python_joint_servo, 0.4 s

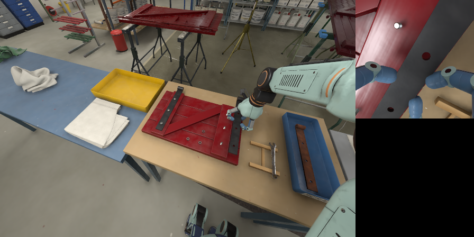R joints -15 21 94 1 53 97, 482 141 72, 2 6 -100, 12 -99 -6, 36, tips 0 -33 134, 19 12 131, -19 12 131. Torso joints 224. Base. Camera 40 244 582, 52 27 -81, 46 -89 0
arm.servo_j([-0.253, 0.370, 1.645, 0.017, 0.930, 1.692])
arm.gripper.move(0.036)
arm.move_thumb(0.000, -0.033, 0.134)
arm.move_index(0.019, 0.012, 0.131)
arm.move_middle(-0.019, 0.012, 0.131)
torso.move(0.224)
base.move(0.000, 0.000, 0.000)

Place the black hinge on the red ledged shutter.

arm.servo_j([-0.283, 0.434, 1.551, 0.013, 0.987, 1.726])
arm.gripper.move(0.018)
arm.move_thumb(0.000, -0.018, 0.127)
arm.move_index(0.010, 0.006, 0.125)
arm.move_middle(-0.010, 0.006, 0.125)
